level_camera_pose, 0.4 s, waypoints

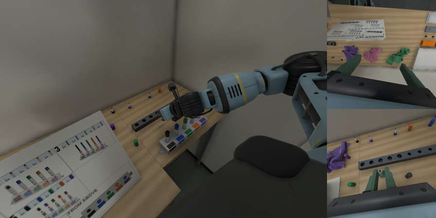R -8 402 418, -47 69 54, 76 0 65, 19. L -502 33 28, 0 100 0, -86 0 -51, 110. Base. Head -31 42. Camera 524, 0 67 74, 100 0 0
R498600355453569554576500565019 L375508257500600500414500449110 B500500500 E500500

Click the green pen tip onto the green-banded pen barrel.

R522596349453570554576500565000 L374509257500600500414500449110
